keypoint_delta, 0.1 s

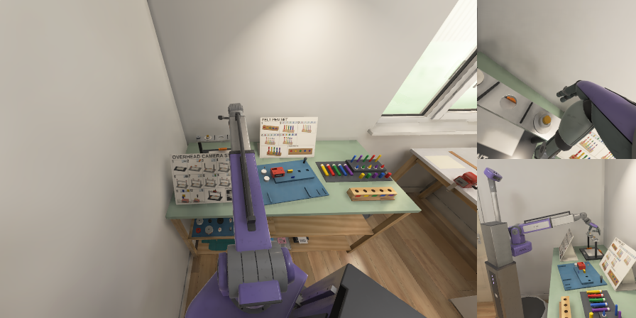R -28 591 890, 0 100 0, 1 0 100, 93, tips 15 -9 122, 23 104 119, 6 102 124, -8 32 78, -18 33 70. Base. Head -49 44. Camera 1667, 0 69 72, 100 0 0

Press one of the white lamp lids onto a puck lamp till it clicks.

R503499498500500500499500500t500501499i500498501m500500499r500500500l500500500 B500500500
